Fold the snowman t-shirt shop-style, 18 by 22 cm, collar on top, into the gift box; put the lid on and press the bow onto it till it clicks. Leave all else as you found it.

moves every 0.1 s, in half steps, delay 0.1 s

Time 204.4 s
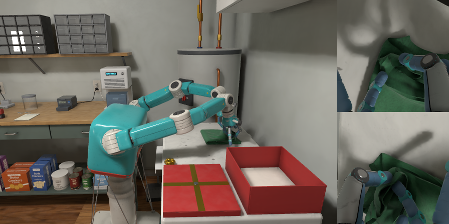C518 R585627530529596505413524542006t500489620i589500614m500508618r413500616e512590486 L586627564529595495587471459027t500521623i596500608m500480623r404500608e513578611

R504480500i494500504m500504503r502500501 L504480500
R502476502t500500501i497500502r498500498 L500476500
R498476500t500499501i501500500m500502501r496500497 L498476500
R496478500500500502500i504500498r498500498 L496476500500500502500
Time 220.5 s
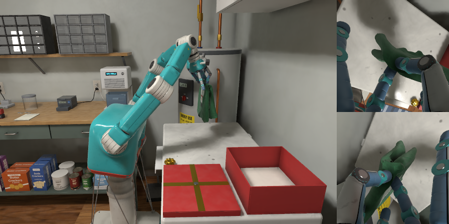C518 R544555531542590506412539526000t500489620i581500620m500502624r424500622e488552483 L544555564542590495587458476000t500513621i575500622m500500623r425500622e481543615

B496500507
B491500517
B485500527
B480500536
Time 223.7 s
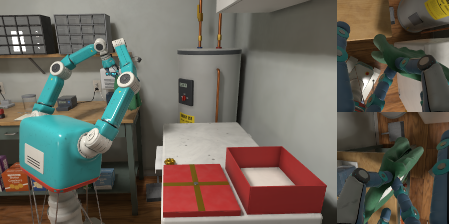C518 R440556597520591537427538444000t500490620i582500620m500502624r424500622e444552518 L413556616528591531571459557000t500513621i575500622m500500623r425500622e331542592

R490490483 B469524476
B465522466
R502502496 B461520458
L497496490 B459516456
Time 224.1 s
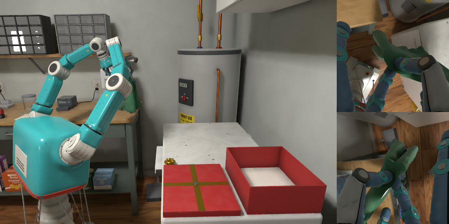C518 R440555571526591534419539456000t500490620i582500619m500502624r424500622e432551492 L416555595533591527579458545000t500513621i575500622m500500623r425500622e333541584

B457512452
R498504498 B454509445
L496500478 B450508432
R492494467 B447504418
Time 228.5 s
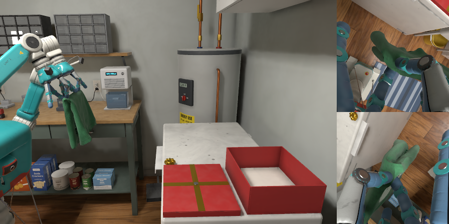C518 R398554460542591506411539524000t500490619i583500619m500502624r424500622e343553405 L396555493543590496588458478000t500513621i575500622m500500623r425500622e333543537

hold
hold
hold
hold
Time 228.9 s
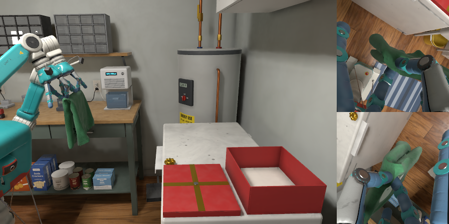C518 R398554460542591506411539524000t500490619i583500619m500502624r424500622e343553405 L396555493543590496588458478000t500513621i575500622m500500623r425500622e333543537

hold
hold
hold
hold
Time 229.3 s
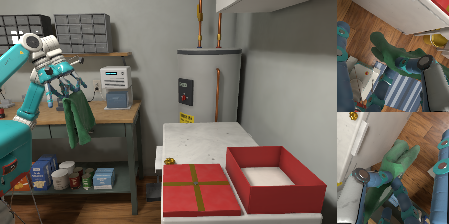C518 R398554460542591506411539524000t500490619i583500619m500502624r424500622e343553405 L396555493543590496588458478000t500513621i575500622m500500623r425500622e333543537

hold
hold
hold
hold
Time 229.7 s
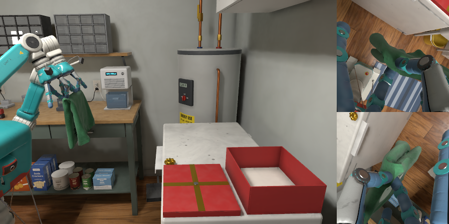C518 R398554460542591506411539524000t500490619i583500619m500502624r424500622e343553405 L396555493543590496588458478000t500513621i575500622m500500623r425500622e333543537

hold
hold
hold
hold
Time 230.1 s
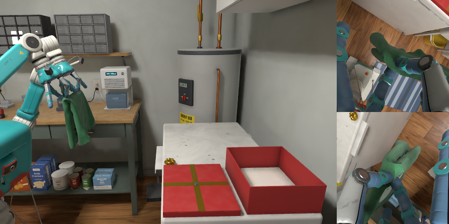C518 R398554460542591506411539524000t500490619i583500619m500502624r424500622e343553405 L396555493543590496588458478000t500513621i575500622m500500623r425500622e333543537

hold
hold
B503500497
B510500489
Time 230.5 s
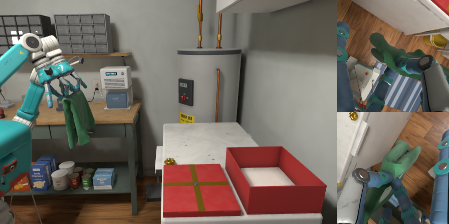C518 R398554460542591506411539524000t500490619i583500619m500502624r424500622e344553405 L396555493543590496588458478000t500513621i575500622m500500623r425500622e334543537

B521499475
R499506492 L505500493 B533498463
B543498456
L505500493 B551497448
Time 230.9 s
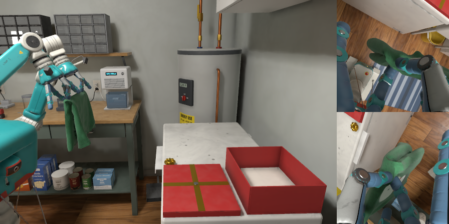C518 R406554448542590502414540532000t500490619i583500619m500502624r424500622e349553397 L408555482542590492585457470000t500513621i575500622m500500623r425500622e353543530

B557495440
B562493439
B565491440
R498504496 B566490445
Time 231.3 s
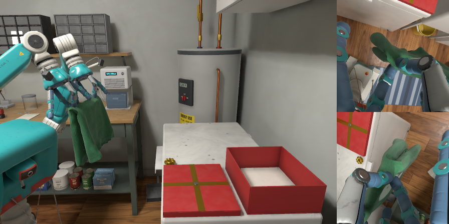C518 R422554419542591493423540550000t500490619i583500619m500502624r424500622e355553381 L431555451540590483577458452000t500513620i575500622m500500623r425500622e390543509

B564488450
B561487456
B556486463
B549484472
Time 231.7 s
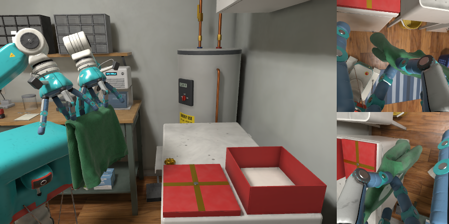C518 R433554387539591484435539565000t500490619i583500619m500502624r424500622e359553365 L449555416535590475565458437000t500513620i575500622m500500623r425500622e419543483

B540483483
R494502503 L498496500 B530482495
R492502503 B519481507
B511480520
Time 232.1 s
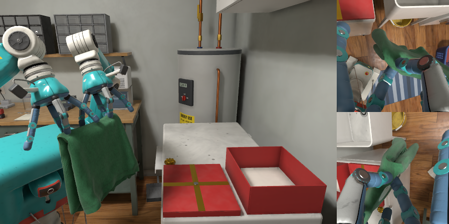C518 R438555370537591480443539572000t500490619i583500619m500502624r424500622e361553357 L456555397532591472558458430000t500513620i575500622m500500623r425500622e432543470

L494494501 B512480530
R494502503 B521482537
L503502492 B533483554
R506510495 B543485573
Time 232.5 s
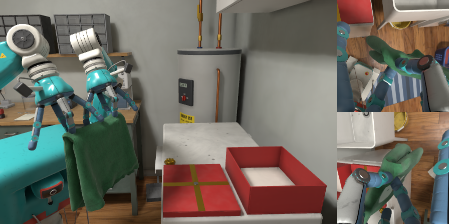C518 R445554369538590481441540570000t500490619i583500619m500502624r424500622e373553353 L462554397533590473560457432000t500513620i575500622m500500623r425500622e438543469

L506498499 B551488586
R498504500 B557492594
B563496600
L491494507 B570501609
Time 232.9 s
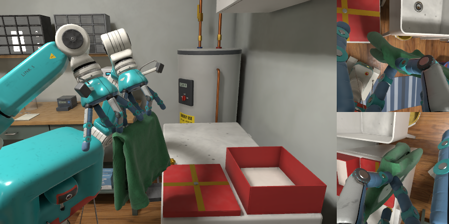C518 R477556370540591488430539560000t500490619i583500619m500502624r424500622e407553345 L490556400536591479570459442000t500513620i575500622m500500623r425500622e452543472

R471488529 L473484531 B574505613
B564506616
R483496510 L481494510500500498500 B555509615
B557513564
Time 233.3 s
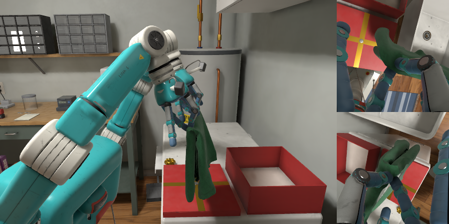C518 R515554392543590501416540537000t500490619i583500619m500502624r424500622e460551351 L518553424543590491583457465000t500513620i575500622m500500623r425500622e463541488

R516510496 L518514498 B554516537
B546517524
R498496500 L498496500 B533519507
B520520495
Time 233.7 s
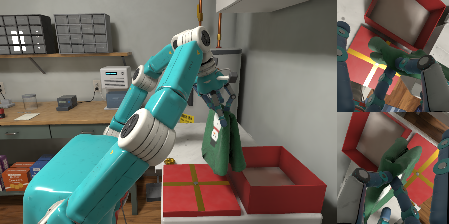C518 R539554411542590508411540521000t500490619i583500619m500502624r424500622e491552359 L537553443544590498588457481000t500513620i575500622m500500623r425500622e475542492

R515506492 B509520486
L494494497
R488490497
hold
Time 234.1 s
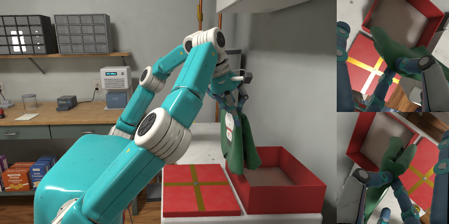C518 R545555408542590507411539523000t500490619i583500619m500502624r424500622e492552358 L544555441543590497588457479000t500513620i575500622m500500623r425500622e480543490

hold
hold
hold
hold
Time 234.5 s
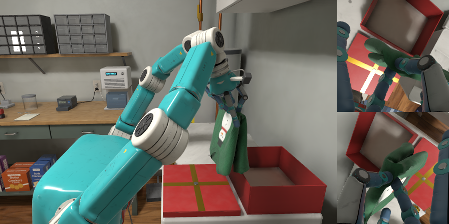C518 R545555408542591507411539523000t500490619i583500619m500502624r424500622e492552358 L544555441543590497588458479000t500513620i575500622m500500623r425500622e480543490

hold
hold
B500500500
hold
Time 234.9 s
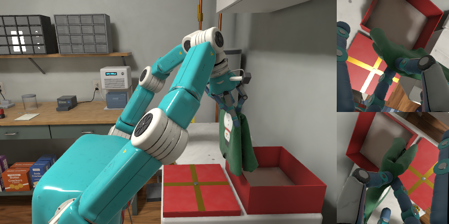C518 R546555408542591507411539523000t500490619i583500619m500502624r424500622e492552358 L544555441543590497588458479000t500513620i575500622m500500623r425500622e480543490

hold
hold
hold
hold
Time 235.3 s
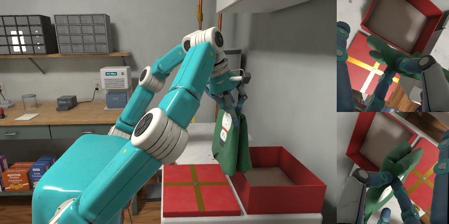C518 R545555408542591507411539523000t500490619i583500619m500502624r424500622e492552358 L544555441543590497588458479000t500513620i575500622m500500623r425500622e480543490

hold
hold
hold
hold
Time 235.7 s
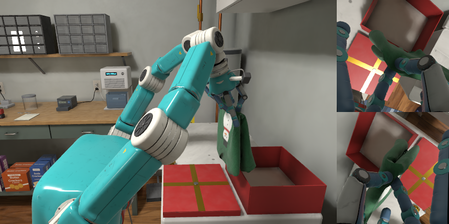C518 R545555408542591507411539523000t500490619i583500619m500502624r424500622e492552358 L544555441543590497588458479000t500513620i575500622m500500623r425500622e480543490

hold
hold
hold
hold
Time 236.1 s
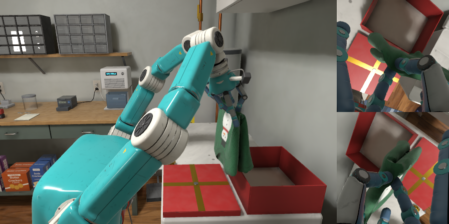C518 R545555408542591507411539523000t500490619i583500619m500502624r424500622e492552358 L544555441543590497588458479000t500513620i575500622m500500623r425500622e480543490

hold
hold
hold
hold
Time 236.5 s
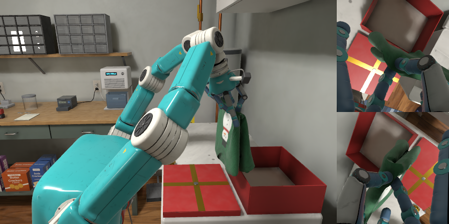C518 R545555408542591507411539523000t500490619i583500619m500502624r424500622e492552358 L544555441543590497588458479000t500513620i575500622m500500623r425500622e480543490

hold
hold
hold
hold
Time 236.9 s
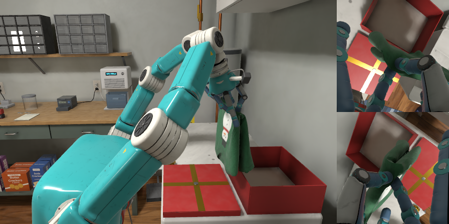C518 R545555408542591507411539523000t500490619i583500619m500502624r424500622e492552358 L544555441543590497588458479000t500513620i575500622m500500623r425500622e480543490

hold
hold
hold
hold
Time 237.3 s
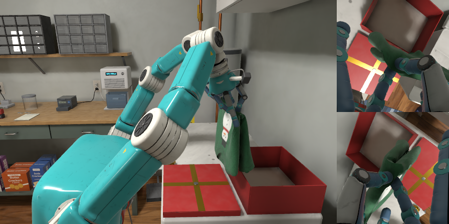C518 R545555408542591507411539523000t500490619i583500619m500502624r424500622e492552358 L544555441543590497588458479000t500513620i575500622m500500623r425500622e480543490

hold
R507498505500500498500 L507496505500500498500
R515498512500502496500 L517498512500502496500
R524498518501502494500 L528498519499502494500
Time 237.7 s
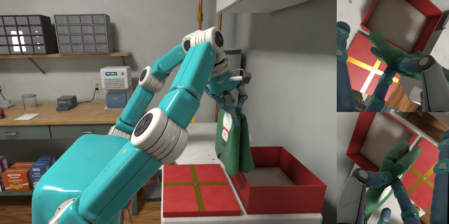C518 R547555409543590507411540523000t500490619i583500619m500502624r424500622e492553360 L545555442544590497588457479000t500513620i575500622m500500623r425500622e481543491

R528498519501502494500 L534498520499502494500
R530498517501502492500 L534498518497504492500
R532498515501502492500 L534500516497504492500
R531500509501502494500 L533502510499502494500
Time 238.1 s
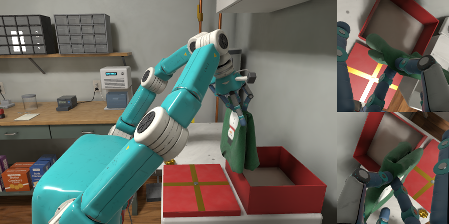C518 R553555413547588507414544525000t500490619i583500619m500502624r424500622e493554366 L553555446548588495585452477000t500513620i575500622m500500623r425500622e483545493

R530504503502502496500 L532504503500502496500
R534510500 L534510500
R534518502500500500500 L534518502500500500500
R532526501500500502500 L532524501500500502500
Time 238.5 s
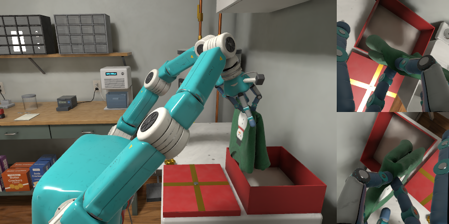C518 R561558414549587507415546526000t500490619i583500619m500502624r424500622e494557371 L561558447549587494584451476000t500513620i575500622m500500623r425500622e488548491

R526528499500500504500 L528530499500500504500
R518530500501500506500 L518530498499500508500
R510532501499500510500 L510530501499500510500
R506534499500500514500 L506534501499500512500
